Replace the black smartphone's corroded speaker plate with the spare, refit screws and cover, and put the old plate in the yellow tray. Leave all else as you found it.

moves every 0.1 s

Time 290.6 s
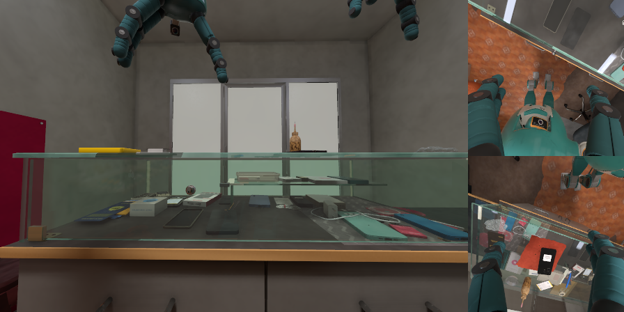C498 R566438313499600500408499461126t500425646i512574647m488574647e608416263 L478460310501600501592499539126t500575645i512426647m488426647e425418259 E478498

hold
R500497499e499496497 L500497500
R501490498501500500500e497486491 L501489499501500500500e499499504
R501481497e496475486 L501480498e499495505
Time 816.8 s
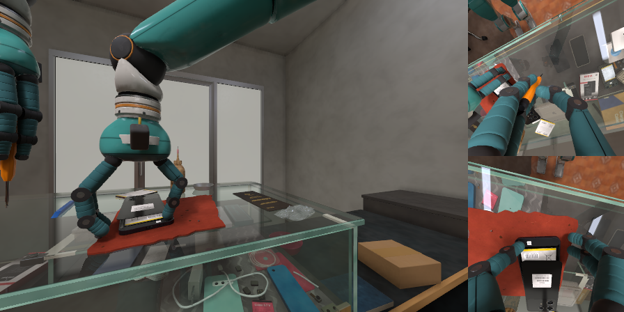C500 R464523306500600500419500441066t500458642i512541643m488541643e533436294 L422494301507600498401507512000t500493636i512477656m488486655e396446232 E478500

R499500499
R499500499
R498500499
hold
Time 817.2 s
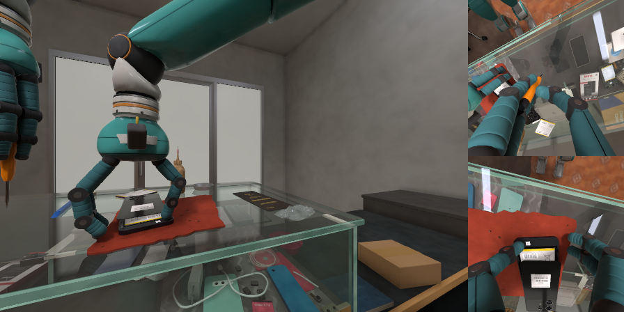C500 R463523305500600500419500441067t500457642i512541643m488541643e533436294 L422494301507600498401507512000t500492636i512477656m488486655e396446232 E478500

R499500499
hold
R499499499
Rt500502500
hold
R500499500t500503499
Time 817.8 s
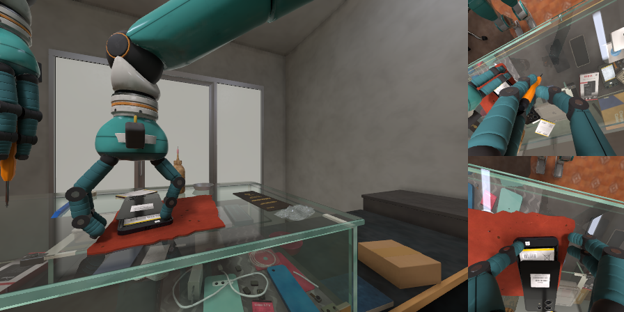C500 R463523305500600500419500442067t500457642i512541643m488541643e532436294 L422494301507600498401507512000t500492636i512477656m488486655e396446231 E478500

hold
R499498500
hold
hold
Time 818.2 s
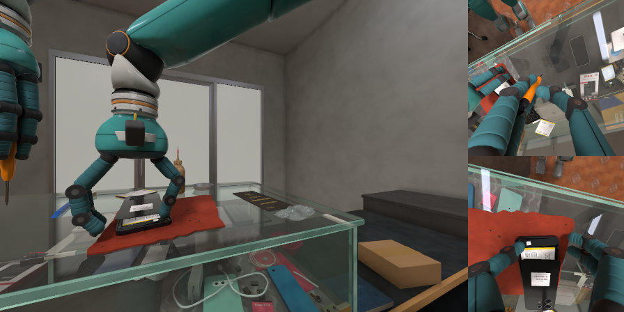C500 R463522305500600500419500442066t500458641i512541643m488541643e533436293 L422494301507600498401507512000t500493636i512477656m488486655e396446231 E478500

hold
Rt500501500
hold
Rt500501501
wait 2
R500499500
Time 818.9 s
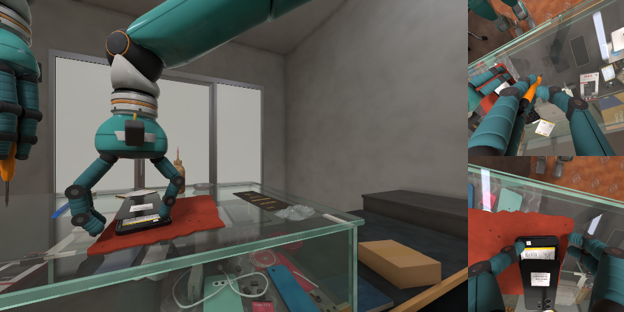C500 R463522305500600500419500442066t500458642i512541643m488541643e532436293 L422494301507600498401507512000t500492636i512477656m488486655e396446231 E478500

hold
R499498499
R499498499
R499498500500499500500
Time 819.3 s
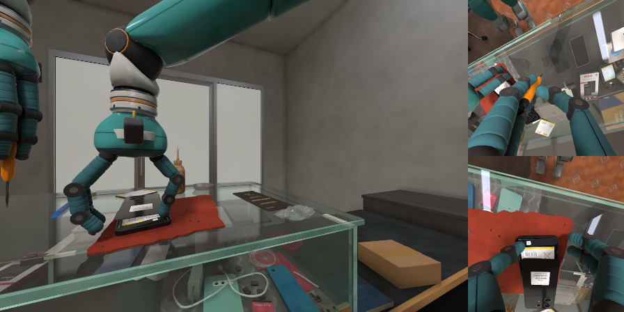C500 R463521305500600500419500442066t500458642i512541643m488541643e532435293 L422494301507600498401507512000t500492636i512477656m488486655e396446231 E478500

R500498500t500501499
R500499500500498500500
R499499500500497500500
R499499500500496500500
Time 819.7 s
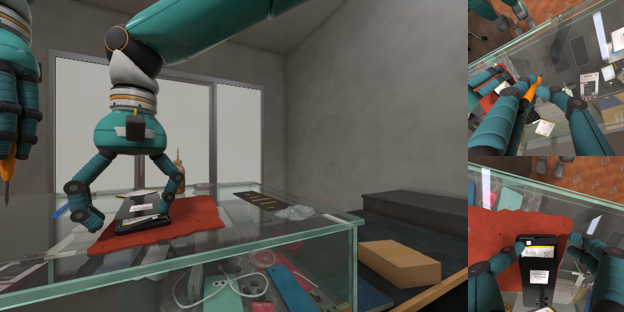C500 R462521305500600500421500439066t500458641i512541643m488541643e533436293 L422494301507600498401507512000t500493636i512477656m488486655e396446231 E478500

R499499500500496500500t500501500
R499499500500496500500
R499499500500495500500e499498499
R499500500500495500500
